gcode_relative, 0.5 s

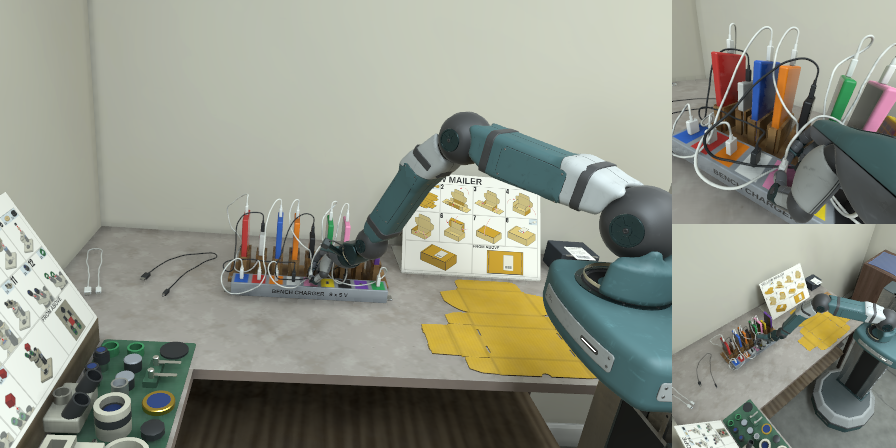R 514 -547 41, 53 -1 -85, 6 -100 5, 3, tips 19 34 106, 18 61 109, 6 44 67. Base. Camera 584 742 707, -9 -93 -37, -99 6 10

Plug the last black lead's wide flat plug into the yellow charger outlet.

G91 G1 X-1.0 Y0.5 Z0.5 A0.0 B0.0 C0.0 S15.4
M100 (thumb) -1.3 -8.7 1.6
M100 (index) -1.2 8.6 2.7
M100 (middle) 0.0 -0.8 3.6
